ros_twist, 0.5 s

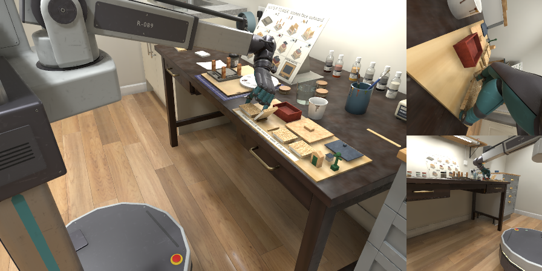R 582 -176 783, -51 14 -85, -27 -96 1, 50, tips 15 -3 122, 15 92 122, 6 33 80, -8 30 73, -17 31 63. Base. Camera -150 -777 1267, 53 65 -54, 77 -64 -2

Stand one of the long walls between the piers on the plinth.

twist: {linear: {x: 0.000, y: 0.000, z: 0.105}, angular: {x: 0.11, y: -0.23, z: 0.16}}
gripper: {position: 0.035}
thumb: {thumb_x: 0.000, thumb_y: 0.000, thumb_z: 0.000}
index: {index_x: -0.001, index_y: 0.002, index_z: -0.001}
middle: {middle_x: 0.001, middle_y: -0.002, middle_z: -0.010}
ring: {ring_x: 0.001, ring_y: -0.003, ring_z: -0.010}
little: {little_x: -0.001, little_y: 0.001, little_z: -0.008}
cmd_vel: {linear: {x: 0.000, y: 0.000}, angular: {z: 0.000}}
